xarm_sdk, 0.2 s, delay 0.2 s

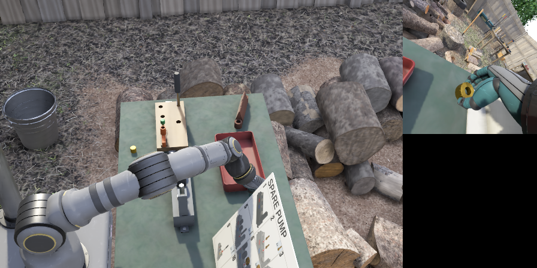R 593 207 70, -1 0 -100, 91 -41 -1, 31, tips 13 17 104, 20 60 105, 5 59 105. Base. Camera 351 -682 1194, 6 73 -68, 100 -9 -1
arm.set_servo_cartesian([593.0, 207.4, 70.4, -179.6, 0.2, 65.5])
arm.set_gripper_position(322)
arm.move_thumb(12.6, 16.6, 104.2)
arm.move_index(20.4, 60.0, 104.9)
arm.move_middle(5.4, 59.4, 105.3)
base.move(0.0, 0.0, 0.0)

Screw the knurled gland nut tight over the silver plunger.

arm.set_servo_cartesian([510.2, 244.1, 106.6, -179.7, -0.4, 95.5])
arm.set_gripper_position(164)
arm.move_thumb(13.8, 35.7, 99.3)
arm.move_index(19.2, 51.9, 103.0)
arm.move_middle(5.2, 49.1, 102.0)
base.move(0.0, 0.1, 0.0)
